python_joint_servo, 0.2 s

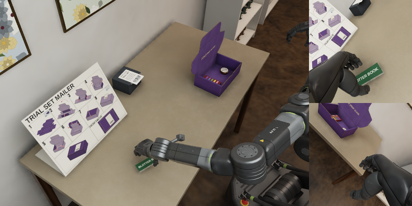R joints 81 101 -72 123 99 -55 -9, 364 -383 171, 1 0 -100, 87 50 0, 72, tips 15 3 124, 21 91 125, 4 90 125, -13 91 121, -27 93 108. L joints 72 96 -90 78 123 -36 -41, 378 643 38, 0 0 -100, -100 8 0, 61, tips 15 -9 124, 21 -84 126, 4 -84 125, -13 -85 122, -27 -87 109. Torso joints 242. Base. Camera -159 1058 1089, 53 -44 -73, -64 -77 0
right.servo_j([1.406, 1.759, -1.261, 2.153, 1.731, -0.952, -0.149])
right.gripper.move(0.072)
right.move_thumb(0.015, 0.003, 0.124)
right.move_index(0.021, 0.091, 0.125)
right.move_middle(0.004, 0.090, 0.125)
right.move_ring(-0.013, 0.091, 0.121)
right.move_little(-0.027, 0.093, 0.108)
left.servo_j([1.250, 1.684, -1.576, 1.361, 2.149, -0.629, -0.721])
left.gripper.move(0.061)
left.move_thumb(0.015, -0.009, 0.124)
left.move_index(0.021, -0.084, 0.126)
left.move_middle(0.004, -0.084, 0.125)
left.move_ring(-0.013, -0.085, 0.122)
left.move_little(-0.027, -0.087, 0.109)
torso.move(0.242)
base.move(0.000, 0.000, 0.000)

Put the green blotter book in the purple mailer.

right.move_thumb(0.015, 0.004, 0.124)
right.move_index(0.021, 0.090, 0.125)
right.move_ring(-0.012, 0.091, 0.121)
left.servo_j([1.233, 1.663, -1.612, 1.343, 2.200, -0.586, -0.768])
left.move_index(0.021, -0.085, 0.125)
